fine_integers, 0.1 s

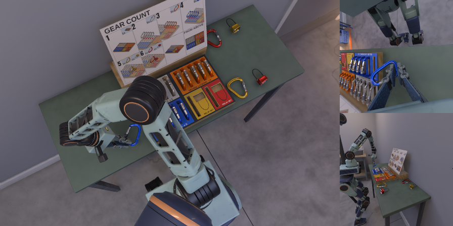R 322 149 69, -15 -47 -87, -26 87 -42, 8. Base. Camera 30 93 1143, 28 -15 -95, -47 -88 0
32224,14919,6915,3280,-28268,6840,781,0,0,0

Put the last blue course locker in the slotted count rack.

33277,12883,7686,-1485,-30163,7305,0,0,10,0
